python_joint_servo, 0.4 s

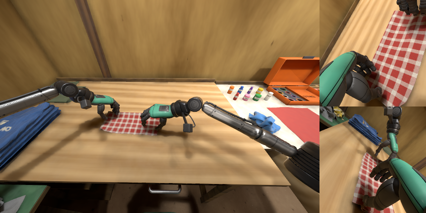R joints 62 40 -63 105 93 -45 -35, 472 42 871, 6 37 -93, 14 92 38, 45, tips 15 15 124, 21 76 125, 4 76 125, -12 78 121, -28 80 109. L joints 85 68 -81 100 91 -52 -13, 547 252 862, -3 2 -100, -73 68 4, 40, tips 14 -19 124, 21 -74 125, 4 -74 125, -13 -74 122, -28 -76 109. Torso joints 205. Base. Head 0 32. Camera 165 0 1260, 75 0 -66, 0 -100 0
right.servo_j([1.081, 0.691, -1.094, 1.835, 1.616, -0.790, -0.616])
right.gripper.move(0.045)
right.move_thumb(0.015, 0.015, 0.124)
right.move_index(0.021, 0.076, 0.125)
right.move_middle(0.004, 0.076, 0.125)
right.move_ring(-0.012, 0.078, 0.121)
right.move_little(-0.028, 0.080, 0.109)
left.servo_j([1.478, 1.179, -1.417, 1.750, 1.585, -0.900, -0.227])
left.gripper.move(0.040)
left.move_thumb(0.014, -0.019, 0.124)
left.move_index(0.021, -0.074, 0.125)
left.move_middle(0.004, -0.074, 0.125)
left.move_ring(-0.013, -0.074, 0.122)
left.move_little(-0.028, -0.076, 0.109)
torso.move(0.205)
base.move(0.000, 0.000, 0.000)
head.move(0.001, 0.551)

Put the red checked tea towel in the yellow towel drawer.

right.servo_j([1.174, 0.619, -1.123, 1.748, 1.601, -0.913, -0.598])
right.move_thumb(0.015, 0.017, 0.124)
right.move_index(0.021, 0.077, 0.125)
left.servo_j([1.445, 1.165, -1.361, 1.666, 1.806, -0.981, -0.622])
left.move_thumb(0.015, -0.019, 0.124)
left.move_little(-0.028, -0.077, 0.109)
head.move(0.000, 0.553)
